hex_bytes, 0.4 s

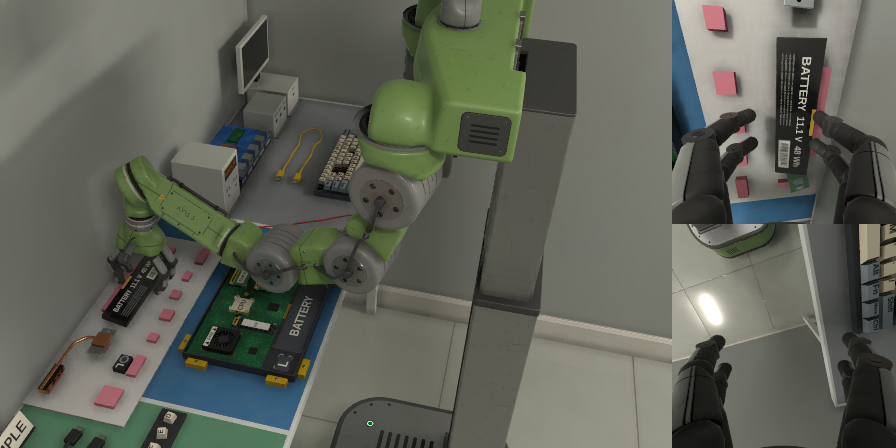R 245 1029 1727, 0 100 0, -87 0 49, 126, tips 18 -74 147, 18 74 147, -18 74 147, -18 -74 147. L -379 1057 1161, -12 99 3, -96 -12 24, 63, tips 18 40 147, 18 -40 147, -18 -39 146, -18 40 146. Base. Camera 1109, 1 62 79, 100 -2 0

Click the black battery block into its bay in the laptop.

8008008008008008000008008008008008008008008008008008008007FA86B81B74B8048027EE800800800800800800800800800800800800800800800
